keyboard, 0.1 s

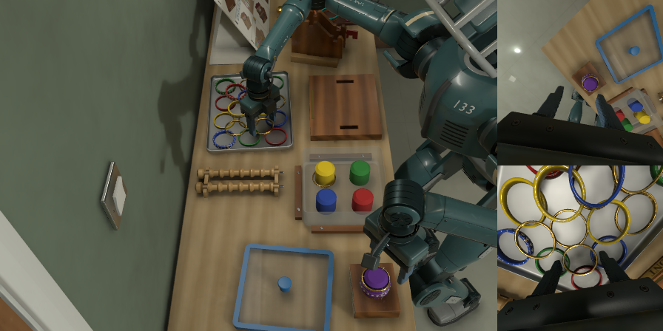R -58 1183 1104, 1 100 0, 74 0 68, 70. L 188 962 514, 1 100 0, -59 0 81, 60. Base. Camera 1209, -7 78 63, 100 8 0

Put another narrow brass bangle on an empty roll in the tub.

R> x13
